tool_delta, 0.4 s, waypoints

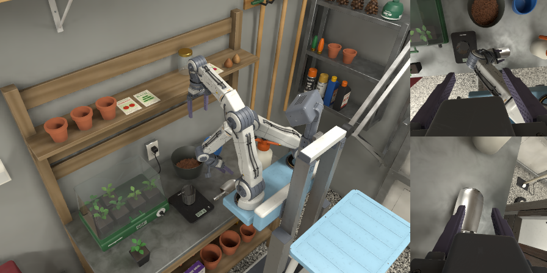R 119 1378 1301, 56 79 23, 75 -37 -55, 44. L -34 954 1285, 0 100 0, 76 0 65, 80. Camera 1521, 0 65 76, 100 0 0

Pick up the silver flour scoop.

R406480527526512539500 L500500500
